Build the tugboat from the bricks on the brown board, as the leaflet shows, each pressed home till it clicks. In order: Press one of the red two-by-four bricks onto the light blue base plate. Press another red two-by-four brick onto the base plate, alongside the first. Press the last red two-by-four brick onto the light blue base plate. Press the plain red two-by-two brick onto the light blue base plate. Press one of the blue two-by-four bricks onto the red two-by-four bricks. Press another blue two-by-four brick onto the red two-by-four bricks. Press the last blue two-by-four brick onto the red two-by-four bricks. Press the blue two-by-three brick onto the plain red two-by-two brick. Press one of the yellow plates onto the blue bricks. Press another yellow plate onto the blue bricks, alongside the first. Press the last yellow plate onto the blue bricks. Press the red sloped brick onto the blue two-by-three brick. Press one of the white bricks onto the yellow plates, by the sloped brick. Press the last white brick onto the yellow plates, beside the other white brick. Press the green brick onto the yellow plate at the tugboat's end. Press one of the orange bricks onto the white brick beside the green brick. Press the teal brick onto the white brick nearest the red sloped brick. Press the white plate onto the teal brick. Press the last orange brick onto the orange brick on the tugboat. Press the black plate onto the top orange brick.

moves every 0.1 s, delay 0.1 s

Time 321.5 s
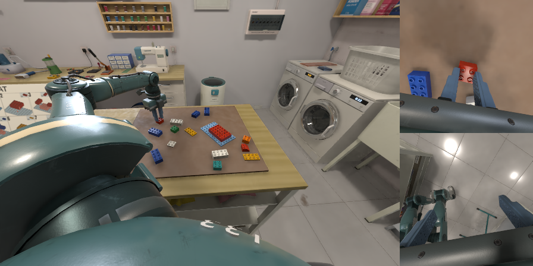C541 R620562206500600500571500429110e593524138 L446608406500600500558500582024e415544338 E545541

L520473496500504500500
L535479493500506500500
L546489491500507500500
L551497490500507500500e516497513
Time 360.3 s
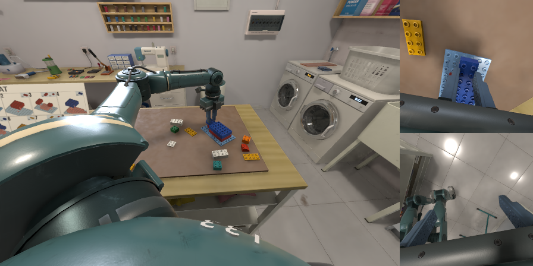C541 R620562207500600500571500429110e592524139 L516603392502600500582499557024e451543354 E545541

hold
L500501500500500500510
L500501500500500500509
hold
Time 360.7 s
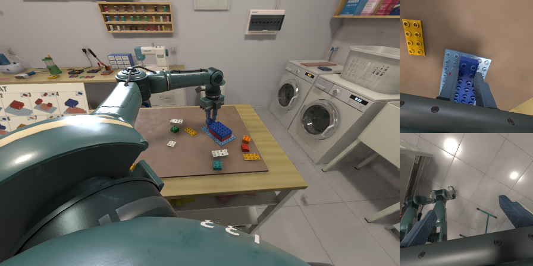C541 R620562206500600500571500429110e592524139 L516603392502600500582499557033e451543354 E545541

hold
L500495500
L500488500
L500483500
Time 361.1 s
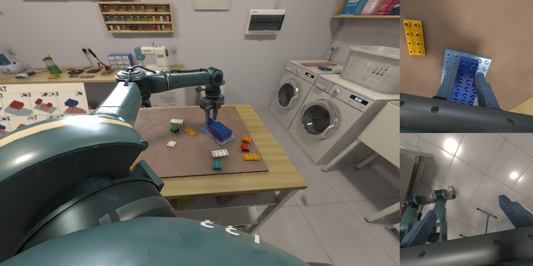C541 R620562206500600500571500429110e592524139 L516601392502600500582499557033e451542354 E545541

L500483500
L500487500
hold
hold
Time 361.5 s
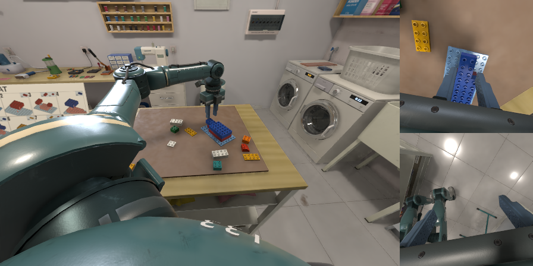C541 R620562206500600500571500429110e592524139 L516596392502600500582499557033e450541354 E545541

L500500500
hold
B498498504
B491491515
B483482529
B478476538
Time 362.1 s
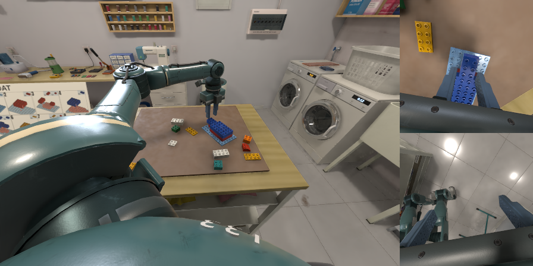C541 R620562206500600499571500429110e594524138 L516596392502600499582499557033e449541351 E545541

B478476538
B483482529
B492491515
hold
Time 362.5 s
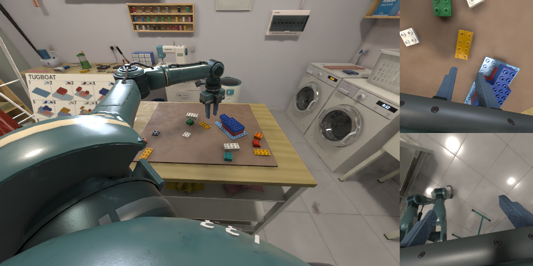C541 R620562207500600500571500429110e593524139 L516596392502600500582499557033e450541354 E545541

hold
hold
hold
hold
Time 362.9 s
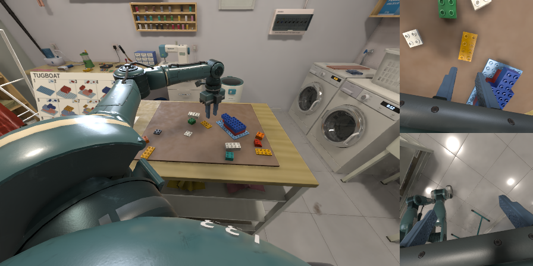C541 R620562206500600500571500429110e592524139 L516596392502600500582499557033e451541354 E545541

hold
L499501501500508500528
L498502502500516500500
L497503502500519500500
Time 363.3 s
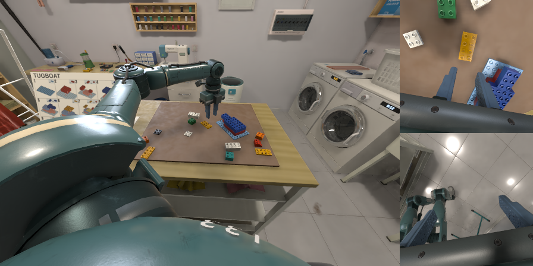C541 R620562206500600500571500429110e592524139 L516596392502600500587499550033e450541354 E545541

L498503502500519500500
L498503502500519500500
L498503502500519500500
L497503502500519500500
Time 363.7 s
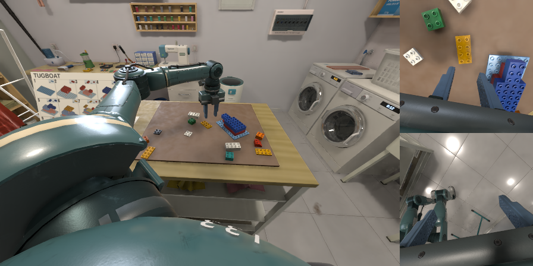C541 R620562206500600500571500429110e592524139 L515597393501600500597499524049e450542354 E545541

L497503503500519500500
L498503503500519500500
L498503502500519500500
L498503502500519500500e502497500
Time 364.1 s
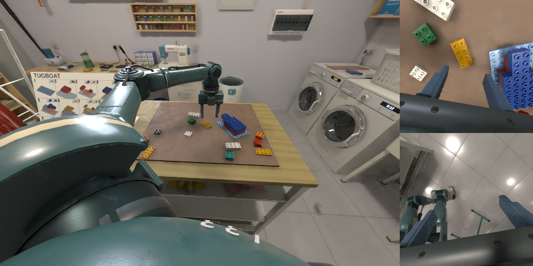C541 R620562206500600500571500429110e592524139 L514599394501600499600499495061e450543354 E545541

L498503503500519500500
L498502503500520500500
L498503502500520500500
L498503502500519500500
